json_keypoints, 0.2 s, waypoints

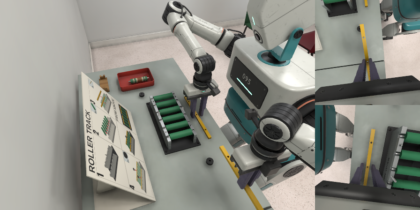R 276 -83 816, 0 0 -100, 100 3 0, 30. L 294 293 922, -1 0 -100, -100 -4 1, 12. Base. Camera 588 497 1495, -16 -70 -70, -97 25 -3
{"right": {"points": [276.3, -82.9, 935.9, 251.4, -84.2, 815.9, 301.1, -82.6, 815.9]}, "left": {"points": [294.5, 292.7, 1041.7, 277.7, 292.1, 921.8, 310.0, 293.3, 921.6]}, "base": [0.0, 0.0, 0.000]}

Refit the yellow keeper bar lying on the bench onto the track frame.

{"right": {"points": [276.3, -83.0, 935.9, 266.2, -83.8, 815.9, 286.2, -83.1, 815.9]}, "left": {"points": [294.5, 292.7, 1041.9, 283.8, 292.3, 922.0, 303.8, 293.1, 921.8]}, "base": [-0.2, 0.0, 0.000]}
